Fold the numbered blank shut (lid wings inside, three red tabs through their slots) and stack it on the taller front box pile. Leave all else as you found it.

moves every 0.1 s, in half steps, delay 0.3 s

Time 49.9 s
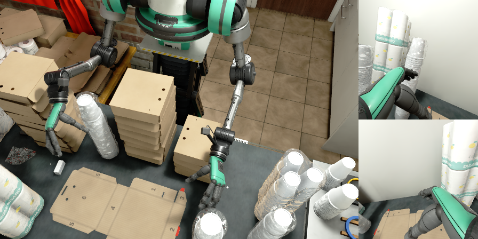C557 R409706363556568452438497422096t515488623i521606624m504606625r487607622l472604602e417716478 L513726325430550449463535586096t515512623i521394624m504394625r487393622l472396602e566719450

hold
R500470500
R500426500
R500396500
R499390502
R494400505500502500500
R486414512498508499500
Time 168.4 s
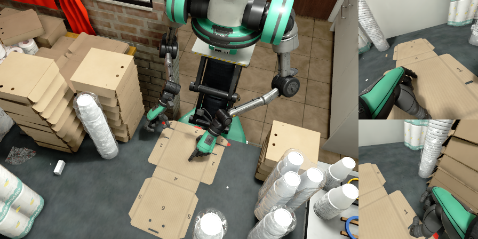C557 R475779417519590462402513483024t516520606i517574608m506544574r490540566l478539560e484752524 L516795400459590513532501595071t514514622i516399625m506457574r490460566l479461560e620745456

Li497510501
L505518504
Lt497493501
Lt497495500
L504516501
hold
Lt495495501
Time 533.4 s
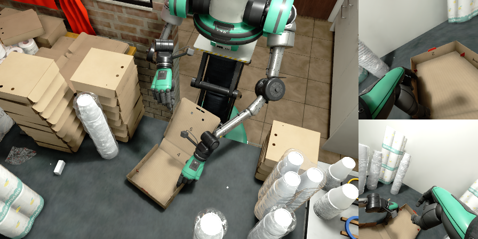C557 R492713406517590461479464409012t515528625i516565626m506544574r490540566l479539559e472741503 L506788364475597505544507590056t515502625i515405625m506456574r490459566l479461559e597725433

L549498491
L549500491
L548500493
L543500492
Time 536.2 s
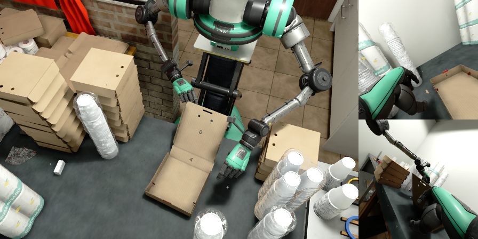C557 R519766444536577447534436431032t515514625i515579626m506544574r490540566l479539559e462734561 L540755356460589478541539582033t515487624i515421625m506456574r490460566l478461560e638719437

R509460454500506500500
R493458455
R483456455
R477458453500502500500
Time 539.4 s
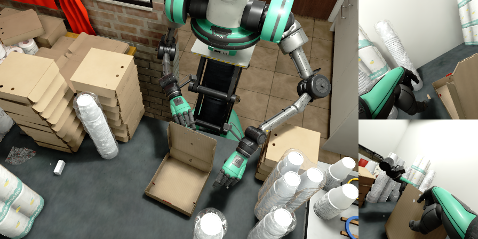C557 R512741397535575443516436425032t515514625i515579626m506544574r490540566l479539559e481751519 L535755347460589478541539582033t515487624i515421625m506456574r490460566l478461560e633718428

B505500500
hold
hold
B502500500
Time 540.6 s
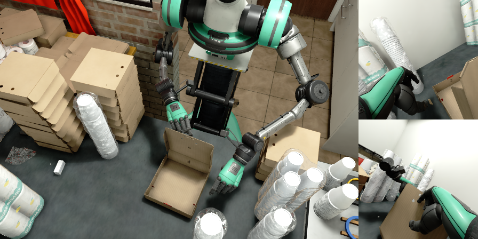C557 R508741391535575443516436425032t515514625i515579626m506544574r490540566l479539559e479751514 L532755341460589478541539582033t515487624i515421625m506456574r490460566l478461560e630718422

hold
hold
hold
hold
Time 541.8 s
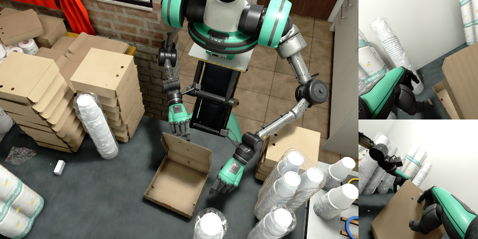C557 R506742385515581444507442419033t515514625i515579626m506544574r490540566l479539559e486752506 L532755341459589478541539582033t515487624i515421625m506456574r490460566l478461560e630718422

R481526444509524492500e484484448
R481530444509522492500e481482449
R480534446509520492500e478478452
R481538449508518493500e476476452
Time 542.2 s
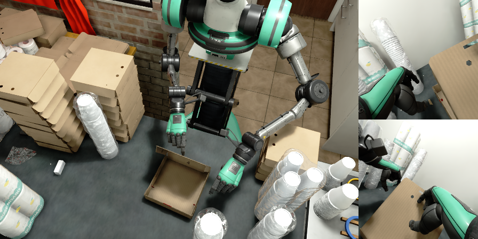C557 R503746374510586449487451414033t515514625i515579626m506544574r490540566l479539559e486749495 L532755341459589478541539582033t515487624i515421625m506456574r490460566l478461560e630718422

R481542451506514495500e472474457
R480544453505512494500e472474460
R482544454502510494500e474472461
R482544460502508497500i500501500e476472465
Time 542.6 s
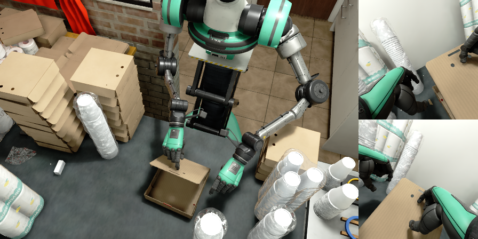C557 R499754362508588454473457414033t515514625i515579626m506544574r490540566l479539559e481744485 L532755341459589478541539582033t515487624i515421625m506456574r490460566l478461560e630718422

R488528476i500501499e484482478
hold
hold
R502498501
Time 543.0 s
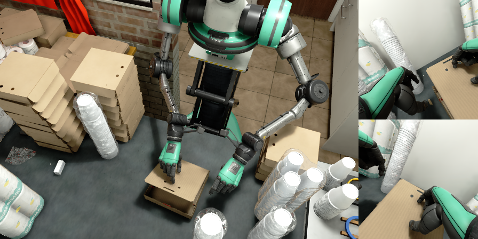C557 R495764353508589455466460415033t515514625i515579626m506544574r490540566l479539559e476739478 L532755341460589478541539582033t515487624i515421625m506456574r490460566l478461560e630718422

hold
R498502499
R496512492i500500501
R493524485500498500500
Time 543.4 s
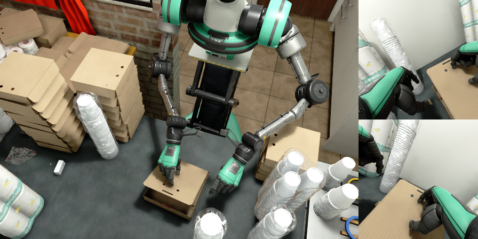C557 R495764353508589455466460415033t515513625i515580625m506544574r490540566l479539559e476739478 L532755341459589478541539582033t515487624i515421625m506456574r490460566l478461560e630718422

R493528482i500499501
R493528485i500499500
R492526487
R494526488
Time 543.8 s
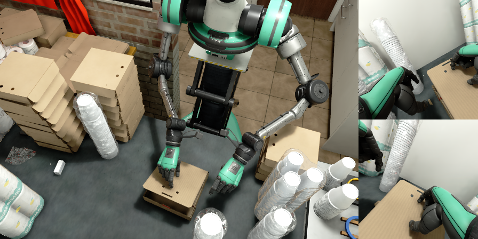C557 R494767351508589455466460415033t515513625i515580626m506544574r490540566l479539559e477738476 L532755341459589478541539582033t515487624i515421625m506456574r490460566l478461560e630718422

R496524489
R496522492
R496514495
hold
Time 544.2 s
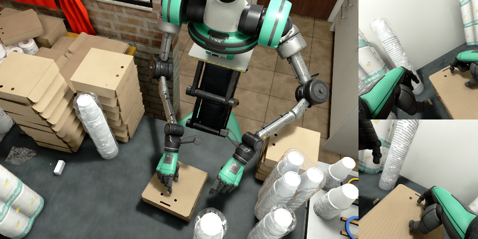C557 R493773348508589455466460415033t515514625i515579626m506544574r490540566l479539559e479737474 L532755341459589478541539582033t515487624i515421625m506456574r490460566l478461560e630718422

hold
Rt500501500
hold
R500502500t500501499
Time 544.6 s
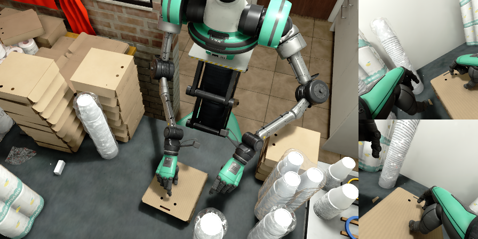C557 R492775347508589455466460415033t515514625i515579626m506544574r490540566l479539559e479737473 L532755341459589478541539582033t515487624i515421625m506456574r490460566l478461560e630718422

R500506500
R500508500
R500508500
R500508500t500499500
R500508500
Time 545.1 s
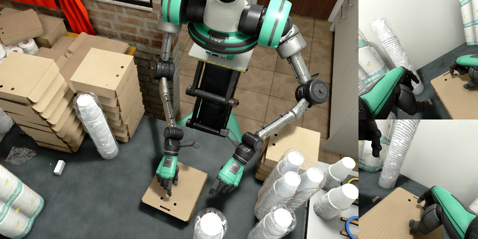C557 R492776347508589455466460415032t515515624i515579626m506544574r490540566l479539559e480737473 L532755341459589478541539582033t515487624i515421625m506456574r490460566l478461560e630718422

R500508500
R500510500t500499501
R500500500t500498501
hold
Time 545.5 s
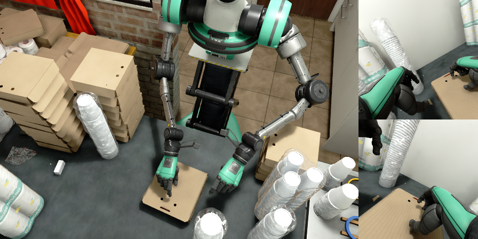C557 R492777347508589455466460415031t515515623i515579626m506544574r490540566l479539559e480737473 L532755341459589478541539582033t515487624i515421625m506456574r490460566l478461560e630718422

Rt500496501
hold
hold
hold
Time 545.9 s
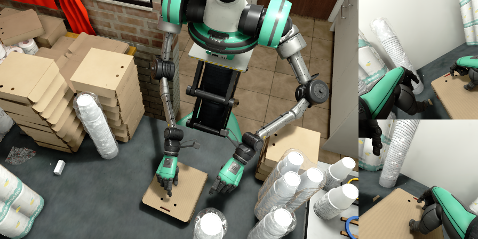C557 R492777347508589455466460415032t515515624i515579626m506544574r490540566l479539559e480737473 L532755341459589478541539582033t515487624i515421625m506456574r490460566l478461560e630718422

R500492500
R497476500t500496500
R489450504t500499500
R481436509t500501500
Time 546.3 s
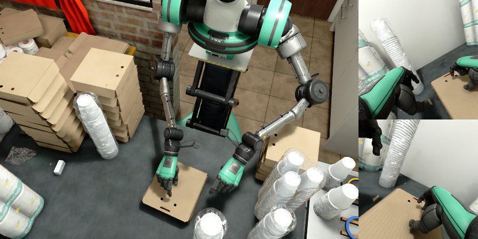C557 R492777347508589456466460415033t515514625i515579626m506544574r490540566l479539559e480737473 L532755341459589478541539582033t515487624i515421625m506456574r490460566l478461560e630719422

R485454507
R495482504
R500498500
hold
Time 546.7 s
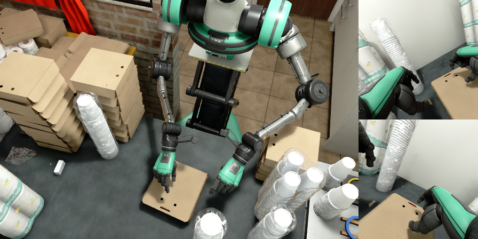C557 R490767348508589455466460415033t515513625i515579626m506544574r490540566l479539559e476737475 L532755341459589478541539582033t515487624i515421625m506456574r490460566l478461560e630718422

hold
R498498503500498497500
R492498511e503510512
R477498521500498497500e514522525
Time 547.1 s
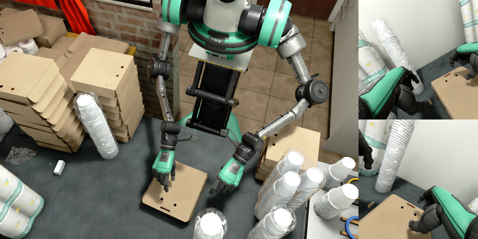C557 R490766348508589455466460415033t515513625i515579626m506544574r490540566l479539559e476737475 L532755341459589478541539582033t515487624i515421625m506456574r490460566l478461560e630718422

R462500532501500496500e523532537
R441506543e527536545
R424512553500504500500e529536551
R416516557499506502500e528530550
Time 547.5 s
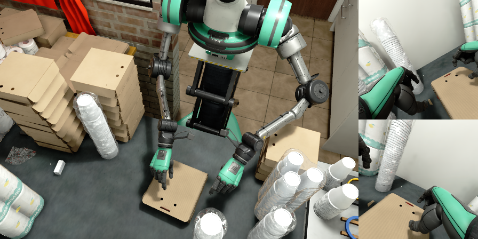C557 R485766352511589455466461414033t515513625i515579626m506544574r490540566l479539559e478740479 L532755341459589478541539582033t515487624i515421625m506456574r490460566l478461560e630719422

R422520555499506504500e525524543
R441516543501504506500e517516530
R471508523e511508516
R491502506e505502504
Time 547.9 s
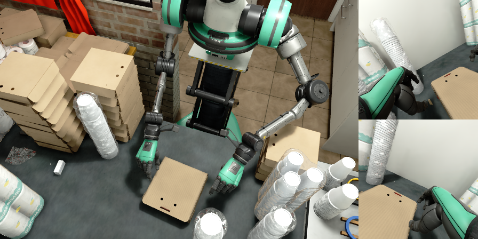C557 R468769364509589455464460416033t515513625i515579626m506544574r490540566l479539559e483747490 L532755341459589478541539582033t515487624i515421625m506456574r490460566l478461560e630718422

R498500499500502500500e501500498
R500500500
hold
L497498500
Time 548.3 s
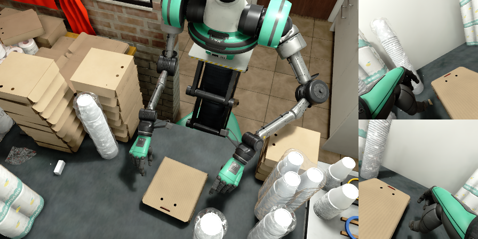C557 R464771366507589455463460416033t515513625i515579626m506544574r490540566l479539559e484748492 L532755341459589478541539582033t515487624i515421625m506456574r490460566l478461560e630719422

L490494500497502500500
L477488498494504501500e478522503
L464482496492504501500e460540510
L455480494490502503500e447554518
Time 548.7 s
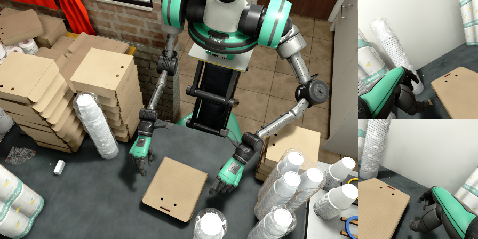C557 R464771367507589455463460416033t515513625i515579626m506544574r490540566l479539559e485748492 L532754341459588477542540582033t515487624i515421625m506456574r490460566l478461560e630719422

L457482491489500504500e437560525
L468494489492498501500e430566535
L486506489494496501500e425566544
L502526491500492500500e425562554
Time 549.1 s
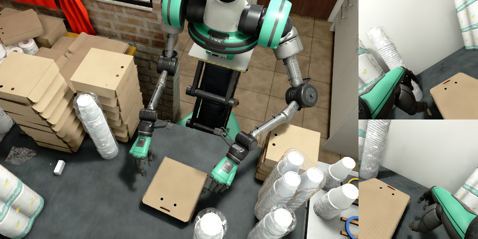C557 R464771366507589455463460416033t515513625i515579626m506544574r490540566l479539559e485748492 L523750339457586473543546578033t515487624i515421625m506456574r490460566l478461560e619729425

L514546495504490498500e429552559
L522558501508490496500e436542557
L524562508511492496500e446532552
L520552510508494496500e460524540
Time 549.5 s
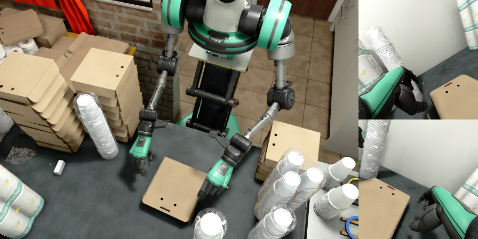C557 R464771366507589455463460416033t515513625i515579626m506544574r490540566l479539559e485748492 L522755337458586471539546580033t515487624i515421625m506456574r490460566l478461560e604741436

L514534508505496496500e475514527
L506516505e489506512
Le496500502
L500500500
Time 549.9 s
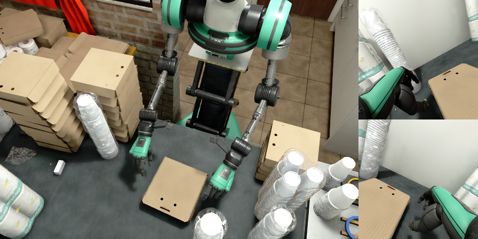C557 R465771367507589455463460416033t515513625i515579626m506544574r490540566l479539559e485748492 L527766339462589474537540584033t515487624i515421625m506456574r490460566l478461560e596747444

hold
R500502500 L500502500
R501522498e486498502 L497526500e512498494
R504550495502500501500e475496504 L494560501e524494488
R506564495e473496503 L493576500502500501500e526492485
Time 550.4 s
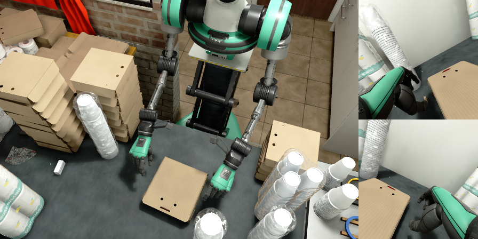C557 R464771366507589455463460416033t515513625i515579626m506544574r490540566l479539559e485748492 L527767339462589474537540584033t515487624i515421625m506456574r490460566l478461560e595747445

R506562495e478496499 L493574500
R507554498e484496498 L493564502
R507546498e488496496 L491556506
R504528498e491496496 L495534504
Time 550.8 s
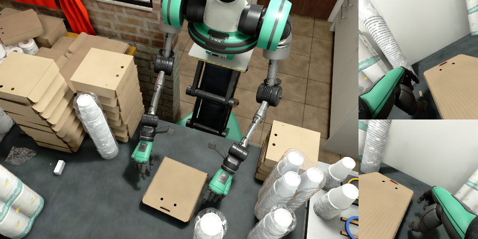C557 R465783365507589456463461416033t515513625i515579626m506544574r490540566l479539559e480747492 L526781339462589475537539584033t515487624i515421625m506456574r490460566l478461560e599745442

L499514502
R502500501
hold
hold
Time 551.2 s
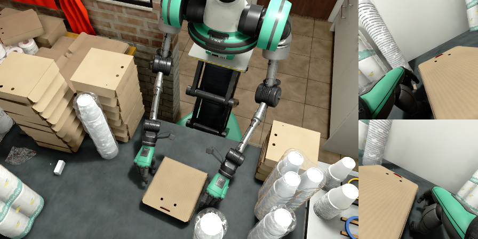C557 R466789365507589455463461416033t515513625i515579626m506544574r490540566l479539559e478746491 L524789339462589475537539584033t515487624i515421625m506456574r490460566l478461560e598745442

hold
R504500498 L497500500
R512500494 L489500504
R516498492 L482498507
R511498496 L488498506
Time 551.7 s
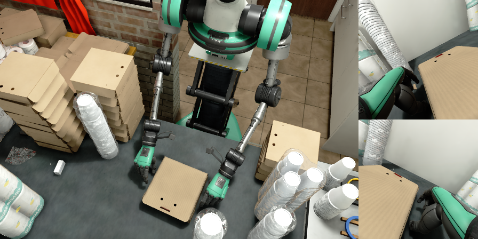C557 R466789365507589455463461416033t515513625i515579626m506544574r490540566l479539559e478747491 L524789340462589475537539584033t515487624i515421625m506456574r490460566l478461560e597745442

hold
R503500500 L499500502
R504500498 L496500502
R504500498 L496500502
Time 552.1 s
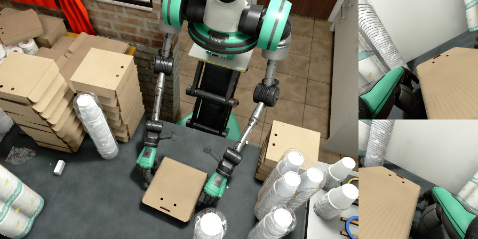C557 R469789364507589455463461416033t515513625i515579626m506544574r490540566l479539559e480747490 L522789341462589475537539584033t515487624i515421625m506456574r490460566l478461560e596746443

L496500502
R504500498t501501499i500501500
L496500502
Lt502499500i500499500
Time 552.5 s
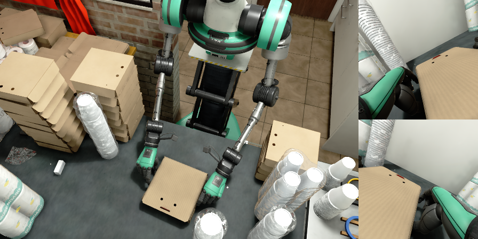C557 R469789364507589455463461416033t514513625i515579626m506544574r490540566l479539559e480747490 L521789341462589475537539584033t514486624i515421625m506456574r490460566l478461560e595746443

R503498500t502500500
hold
Rt503500500 Lt503500500
R503494500 L498494503
R506482502i501499499 L499482504i500499501
R506468505 L498468506t504500501
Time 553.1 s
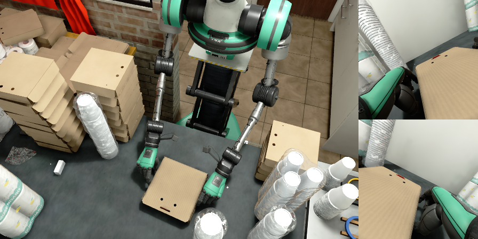C557 R470789364507589455463461416033t514514624i514580626m506544574r490540566l479539559e480747490 L521789341462589475537539584033t514486624i515420625m506456574r490460566l478461560e595746443

R508460506t503500501 L500458507
R508454506t504500501 L500452510
R510448507i501500501 L500448510
R510444507 L501446508t505500500
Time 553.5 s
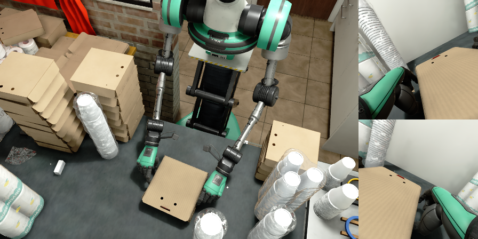C557 R470785364506589455463461416033t514514624i515580625m506544574r490540566l479539559e480747491 L522785342462589475537539584033t514486624i515420626m506456574r490460566l478461560e596747445

R510440507 L502442511
R510438510t505499500 L502436514t506500500i501500499
R511434513i501499500 L502432514
R512432514 L504430515t506500500
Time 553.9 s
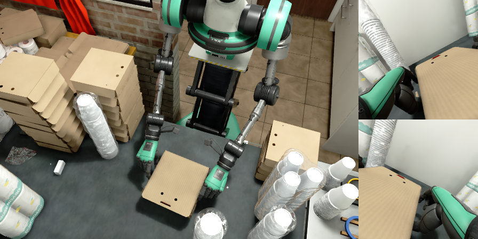C557 R471774366506589456463461416033t514514625i515580625m506544574r490540566l479539559e479747493 L523774343462589475537539584033t513486625i515420626m506456574r490460566l478461560e598747446

R514430515 L504428518t506500500
R514428518t505500500 L503428520t507500500
R513426519 L505428521
R513428519 L505426521t507499500i500499500
